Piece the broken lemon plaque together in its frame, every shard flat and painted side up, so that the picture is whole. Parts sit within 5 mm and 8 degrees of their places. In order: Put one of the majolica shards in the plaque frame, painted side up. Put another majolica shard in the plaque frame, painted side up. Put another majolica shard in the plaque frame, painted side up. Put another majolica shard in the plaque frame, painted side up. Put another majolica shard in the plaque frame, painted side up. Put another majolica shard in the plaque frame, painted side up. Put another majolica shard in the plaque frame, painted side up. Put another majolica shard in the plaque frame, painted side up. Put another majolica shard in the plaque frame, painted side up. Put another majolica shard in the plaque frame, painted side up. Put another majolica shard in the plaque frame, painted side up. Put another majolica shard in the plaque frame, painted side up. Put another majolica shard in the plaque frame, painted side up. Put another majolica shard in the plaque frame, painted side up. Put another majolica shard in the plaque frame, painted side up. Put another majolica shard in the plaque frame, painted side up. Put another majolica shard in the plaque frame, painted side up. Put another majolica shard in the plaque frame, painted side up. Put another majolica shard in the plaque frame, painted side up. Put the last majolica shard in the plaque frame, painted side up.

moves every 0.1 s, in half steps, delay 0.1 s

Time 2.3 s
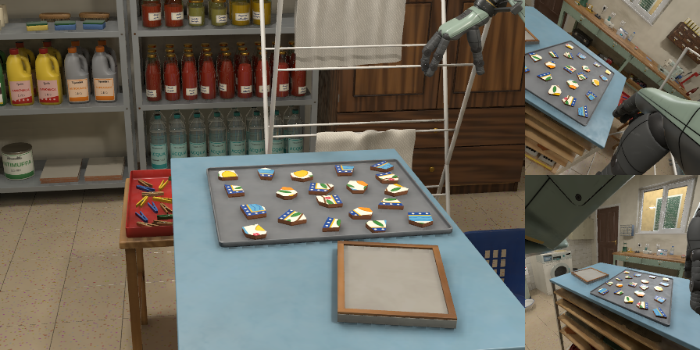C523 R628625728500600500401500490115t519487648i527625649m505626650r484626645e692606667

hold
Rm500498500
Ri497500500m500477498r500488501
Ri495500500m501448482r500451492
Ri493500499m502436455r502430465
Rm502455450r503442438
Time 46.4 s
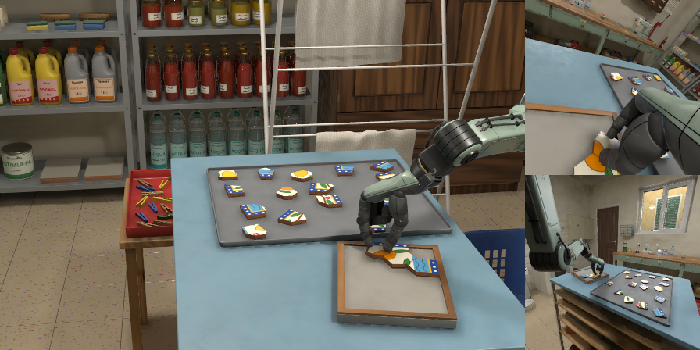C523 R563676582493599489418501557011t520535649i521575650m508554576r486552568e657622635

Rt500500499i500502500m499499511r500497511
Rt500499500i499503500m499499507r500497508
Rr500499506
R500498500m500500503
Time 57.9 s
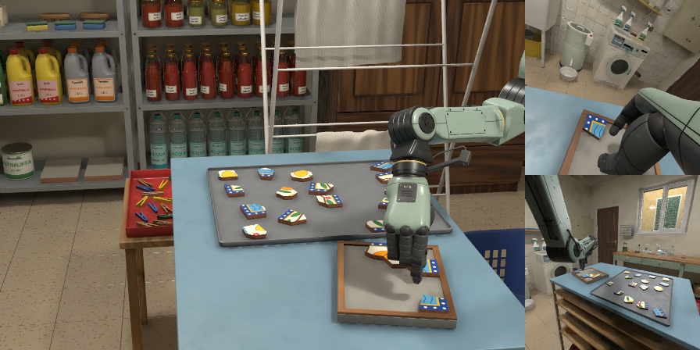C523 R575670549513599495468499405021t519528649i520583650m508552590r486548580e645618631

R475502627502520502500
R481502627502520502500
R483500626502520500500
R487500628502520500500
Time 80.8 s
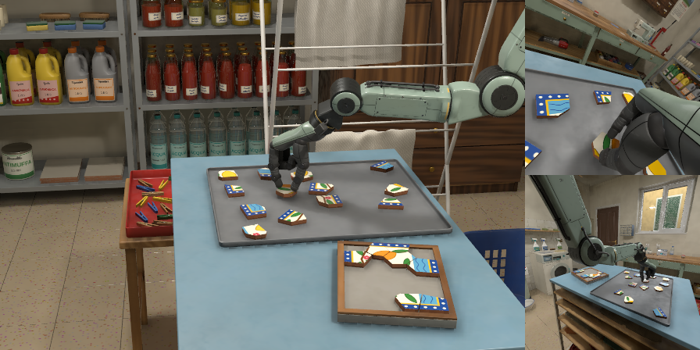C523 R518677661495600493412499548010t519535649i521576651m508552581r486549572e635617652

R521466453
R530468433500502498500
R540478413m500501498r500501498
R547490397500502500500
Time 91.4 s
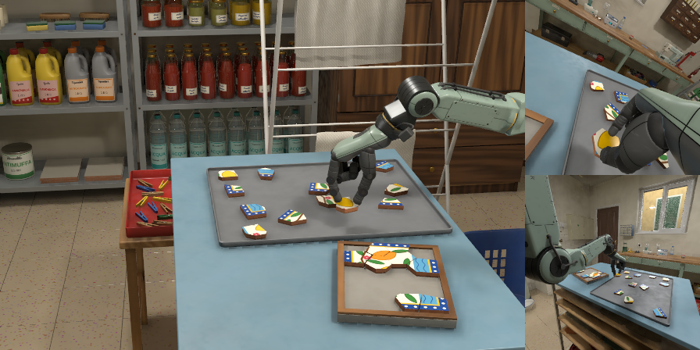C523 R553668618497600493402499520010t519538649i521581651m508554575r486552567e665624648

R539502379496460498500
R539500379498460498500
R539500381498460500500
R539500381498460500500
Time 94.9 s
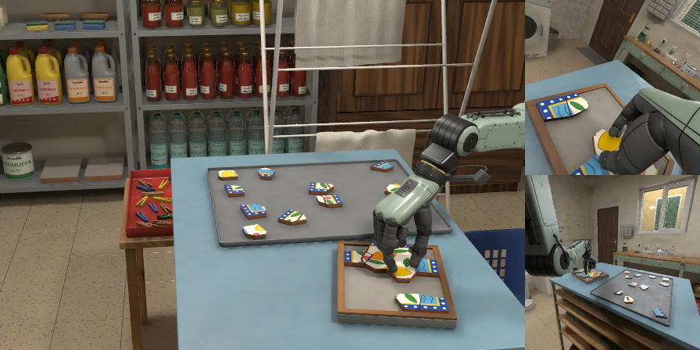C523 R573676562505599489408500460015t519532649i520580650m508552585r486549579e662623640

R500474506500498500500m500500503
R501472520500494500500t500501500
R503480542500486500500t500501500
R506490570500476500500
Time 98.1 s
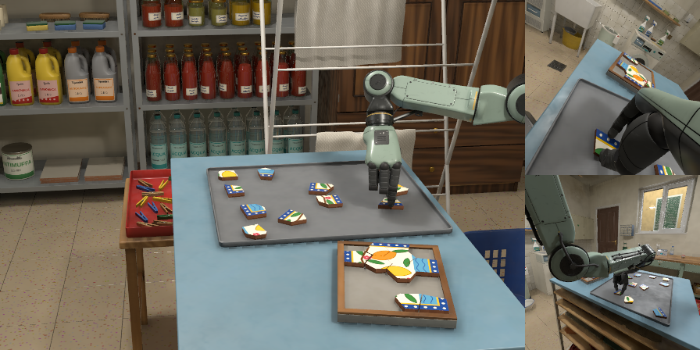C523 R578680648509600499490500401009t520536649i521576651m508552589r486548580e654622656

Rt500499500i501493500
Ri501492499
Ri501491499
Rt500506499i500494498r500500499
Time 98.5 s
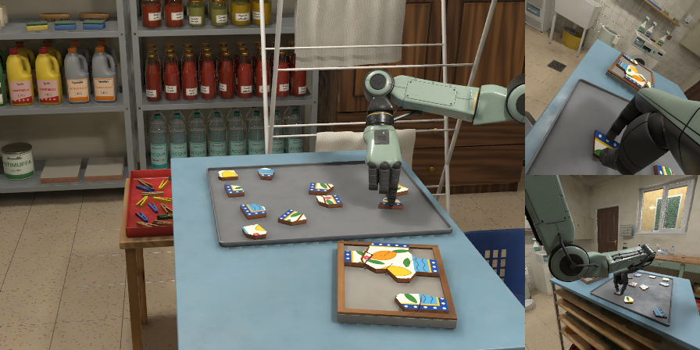C523 R578680648509600499490500401007t520535649i522570651m508552589r486548580e654622656

Rt501514497i502489496m500500498r500500497
Rt502521495i503483493m500500496r500500496
R502502500t502522494i504480493r500500496
R502488500i503480492m500500496r500500497
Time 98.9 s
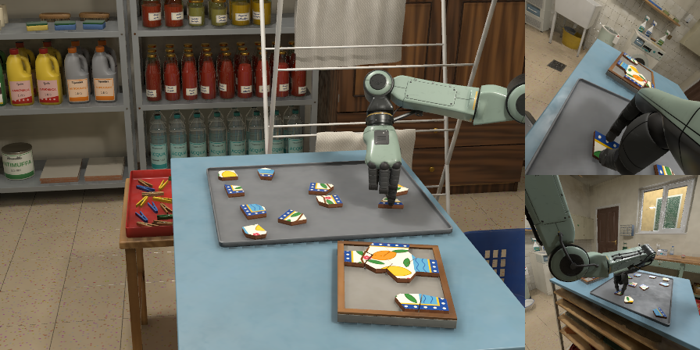C523 R578680648509600499490500401007t519535649i522569651m508552587r486549577e654622656

R500472498m500500496r500500497
R498464488498500500500m500500496r500500497
R495464470m500500496r500501497
R491464444m500500496r500501497
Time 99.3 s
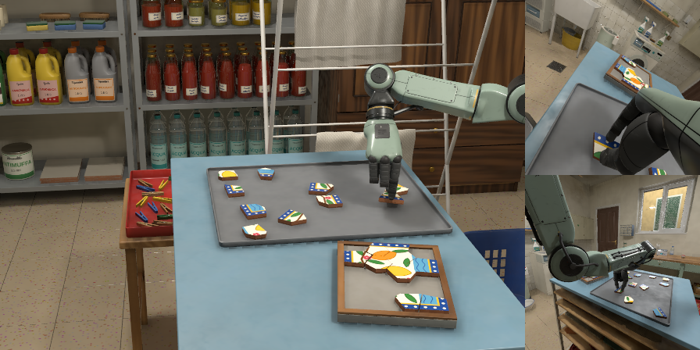C523 R578675647509600499490500401007t518535649i521569651m508552582r486549573e654623656

R486468418
R481480392m500501497r500501497
R477490375500500500500
R477496369
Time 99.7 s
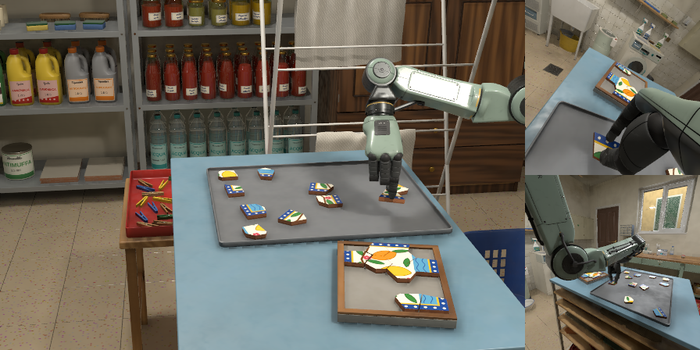C523 R576669630509600499490500401007t518535649i521569651m508553578r486550570e653622653

R477498367m500501499r500501499
R477500369
R477500369
R477500367
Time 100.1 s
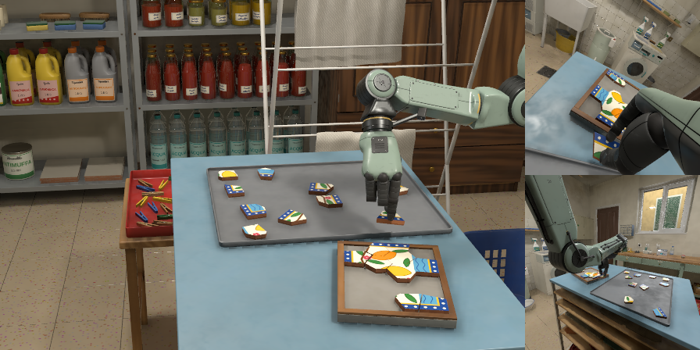C523 R571669601510600500490501400008t518535649i521569651m508554576r486551568e647621646

R477500367
R477500367
R477500369498500502500
R477498369
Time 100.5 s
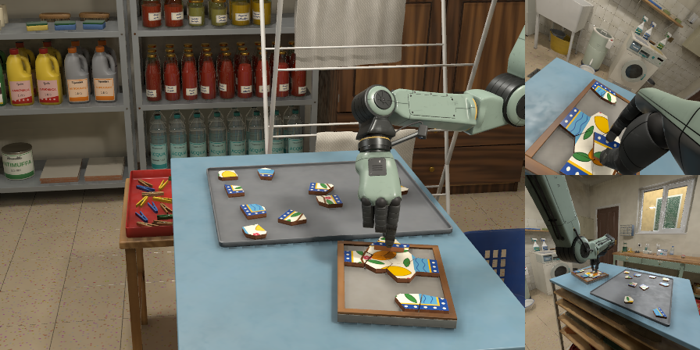C523 R566669572510600500490501400008t518535649i521569651m508554576r486551568e637617635

R477500371
R479504384
R484508406
R488512436
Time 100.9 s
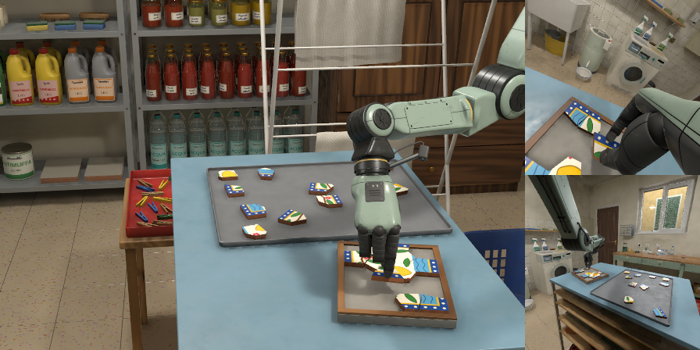C523 R561669544510600501491502400008t518535649i521569651m508554576r486551568e626607620

R493512462
R496508484
hold
hold
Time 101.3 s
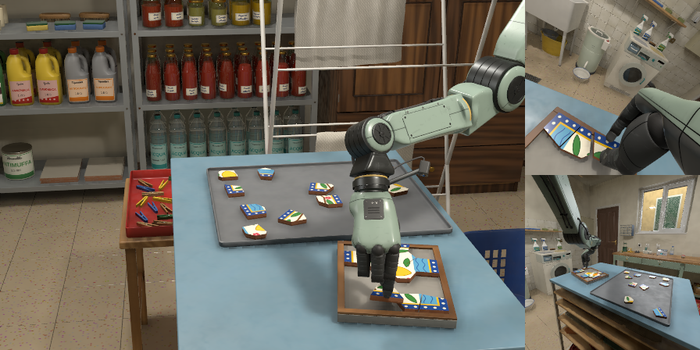C523 R560672534509600500491501400008t518535649i521569651m508554576r486551568e622602614

hold
R496504500498506490500
R492508500497510480500
R492510500498508486500
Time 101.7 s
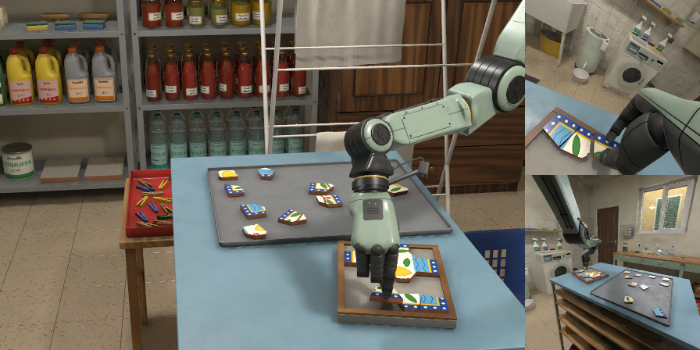C523 R560672534512599499489500401008t518535649i521569651m508554576r486551568e621601614

R498510500
R504512500
R502510500
R502508500
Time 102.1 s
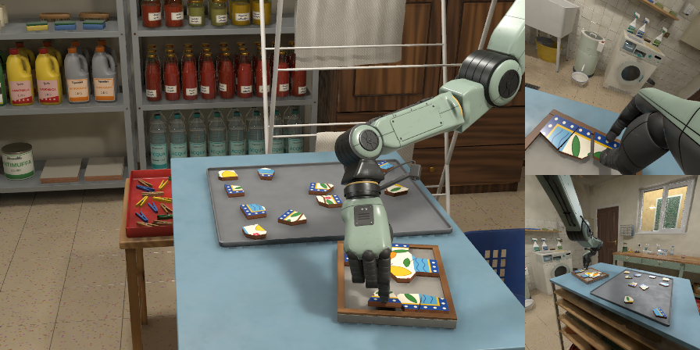C523 R559674534518598497485500401008t518535649i521569651m508554576r486551568e617599613

R502508498
R504506498
R504502498
hold
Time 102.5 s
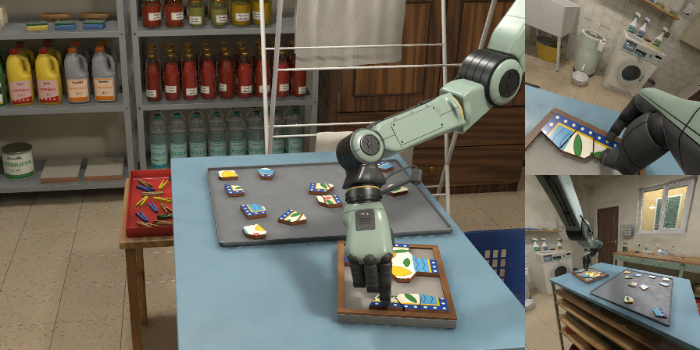C523 R559676533518598497485500401008t518535649i521569651m508554576r486551568e617598612

hold
hold
hold
Rt503520494i503482493m500500501
Rt502512497i502492497m500501504r500498505
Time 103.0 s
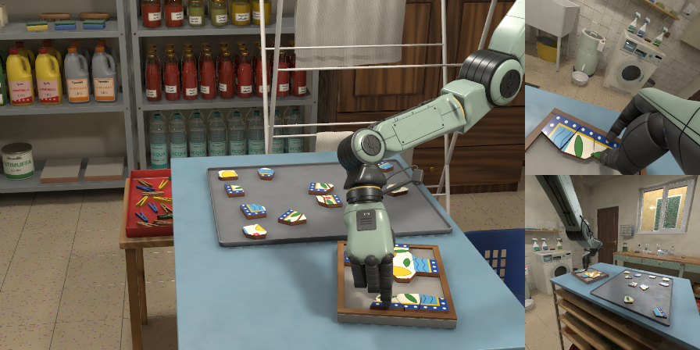C523 R560676533518598497485500401008t518535649i521569651m508554576r486551568e618599612

Rt501504499i500503499m500497508r500499506
Rt501501499i499506499m500496509r500497509
Ri499506499m499499508r500499508
Rm499501505
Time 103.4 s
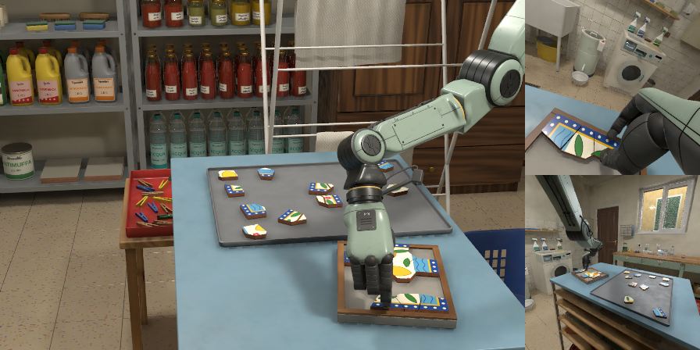C523 R560676533518598497485500401007t519536649i521574650m508551585r486548576e618599612

R500494500m500501502
R500482500t501501500i500500501m500500502
R498472506t501495500i499504501m500500501
R494470516500502498500t501492500i499507500
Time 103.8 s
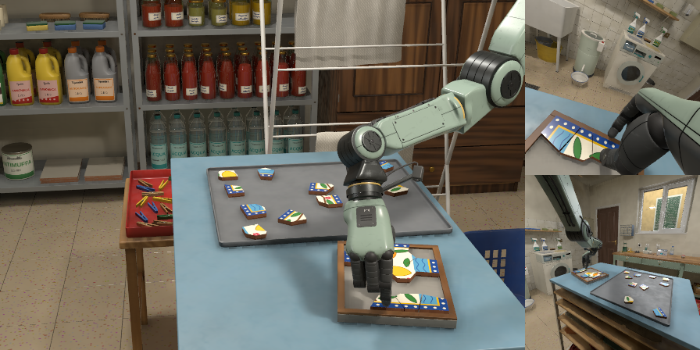C523 R560674533518598497485500401009t520536648i521577650m508552589r486549580e618599613

R487478534500504498500t500491500i499508499
R475490557500506500500
R466498581500510500500i499503500
R461500599502512500500
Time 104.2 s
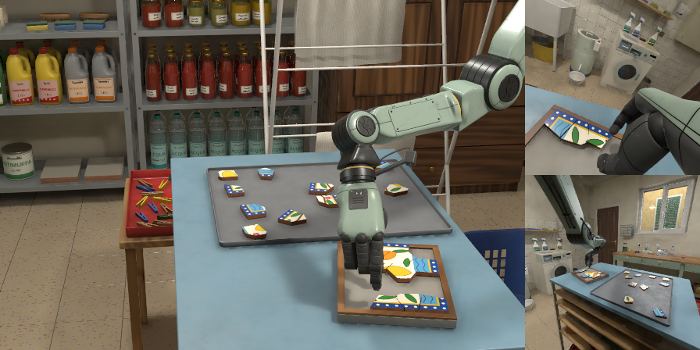C523 R556670543518598496481500402023t520527649i520585650m508552589r486549580e619602618

R457500607502514502500
R455500609502514504500
R457502611502512504500
R455502609502512504500
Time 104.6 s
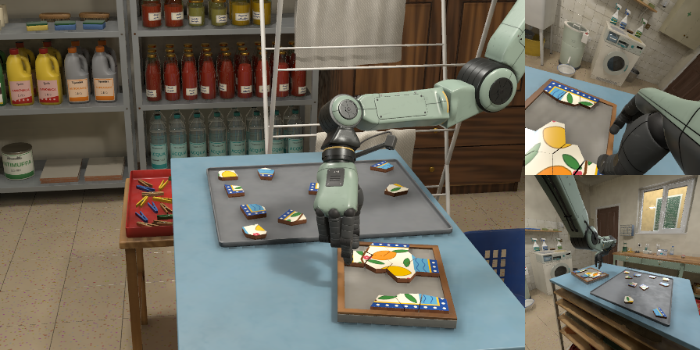C523 R546670566515599495471500404024t520527649i520586650m508552589r486549580e621607629

R455500609502514504500
R455500609504514504500
R455500609504514504500
R455500609504514504500
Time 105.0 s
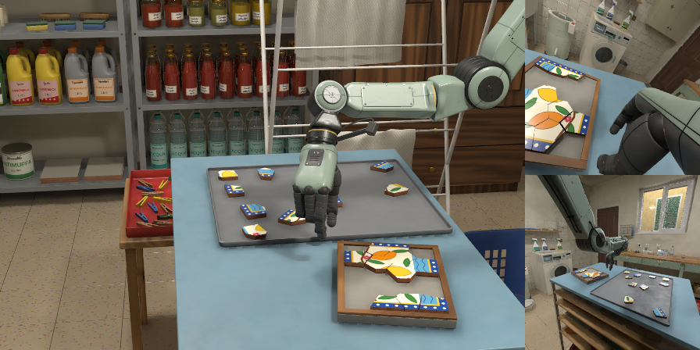C523 R535670590512599495461500408024t520527649i520586650m508552589r486549580e620609639

R457500607502514504500
R455500607502514504500
R459504601504512504500
R464512587504510502500
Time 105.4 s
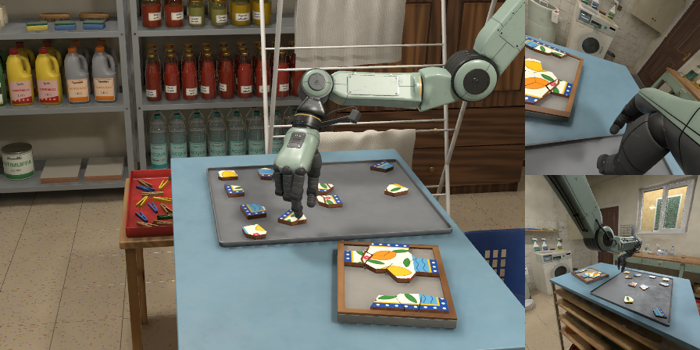C523 R525670614508599495451499413024t520527649i520586650m508552589r486549580e617607648

R474518565502508502500
R483516542
R491512522502504500500
R496504508
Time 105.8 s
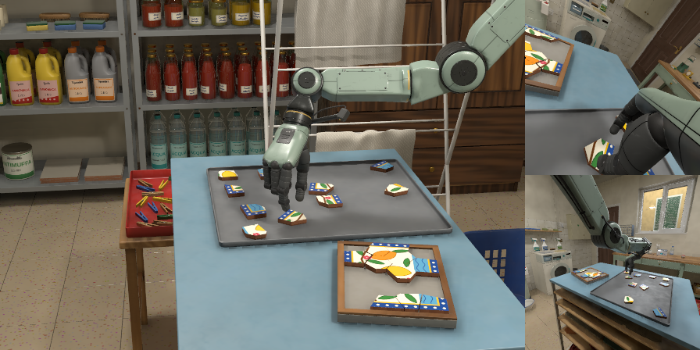C523 R520674627508600495447500415024t520527649i520586650m508552589r486549580e612604654

hold
hold
hold
R500510498
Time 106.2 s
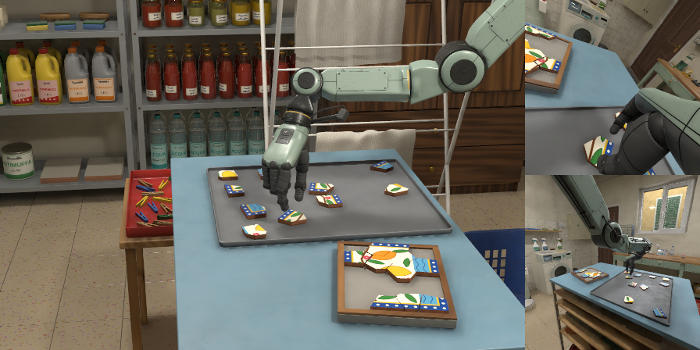C523 R520674627508600496446500416024t520527649i520586650m508552589r486549580e612604654

R500520498498498502500
R502524500
R502522500
R500518500
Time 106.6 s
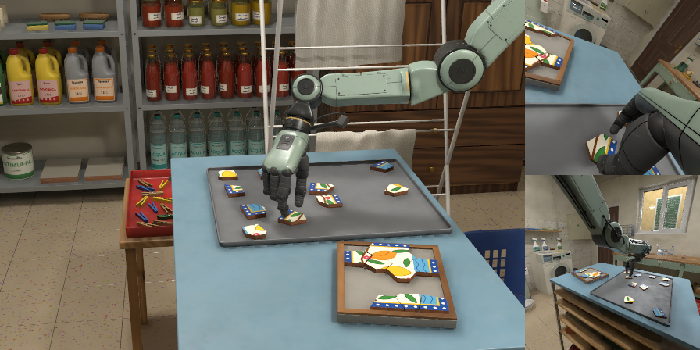C523 R520678627507600495447499415024t520527649i520586650m508552589r486549580e612603654

R500514500t500502500i500498500
R500508500t500505500i501495500
R500504500
Rt500505500i501495500
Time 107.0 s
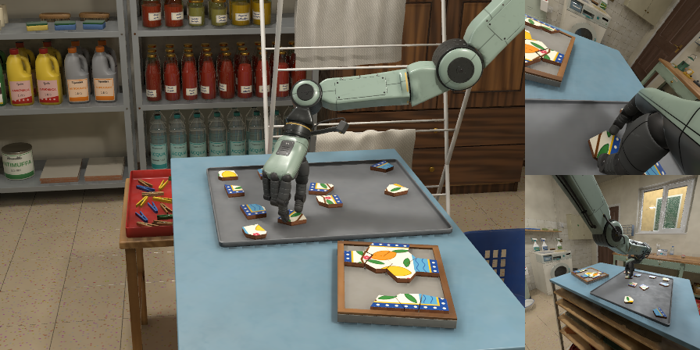C523 R520681627507600495447499415020t520529649i520583650m508552589r486549580e611603654

R500504500i500495500
Rt500504500i500495500
Rt499504500i499499500
Rt500503499i500496499
Rt500509498i501490498m500500498r500500498
Rt501516496i502483496m500500496r500500496
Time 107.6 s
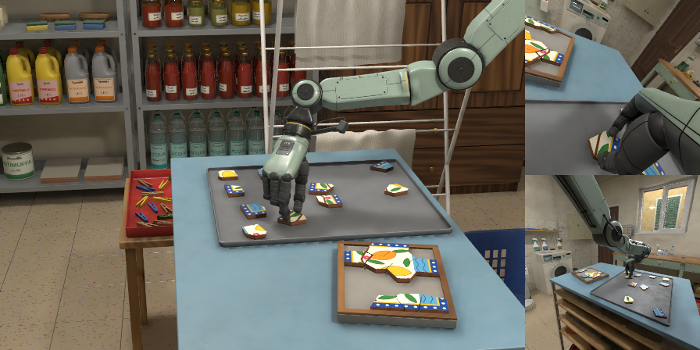C523 R520680627507600495447499415016t520531649i520580650m508552589r486549580e611602654

Rt501519495i503481494
R500502500m500500496r500500496
R502488502m500500496r500500497
R502472500m500500496r500500497
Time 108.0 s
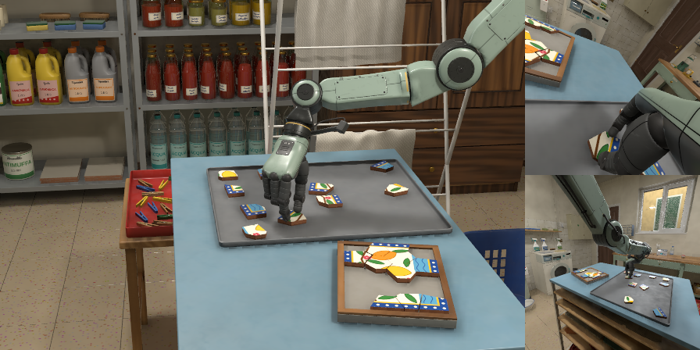C523 R520680627507600495447499415016t520531649i521580650m508552584r486549575e611602654

R504464490500498500500m500500496r500501497
R511464476500496500500
R521464455500492500500m500500496r500501497
R528468435500488500500
